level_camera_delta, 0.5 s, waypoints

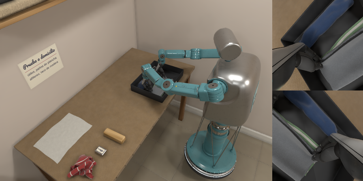R 183 1163 1436, 50 81 -32, -68 59 44, 0, tips 14 38 126, 21 51 126, 3 49 125. L 60 1162 1266, 49 81 -33, 67 -59 -44, 0, tips 15 -42 125, 23 -51 126, 4 -50 125. Base. Camera 2006, -4 68 74, 100 6 0

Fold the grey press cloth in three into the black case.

R494498504t501498498i500506499m500509500 L496498502500500500503t500507500i499491501m500491501 B500500500
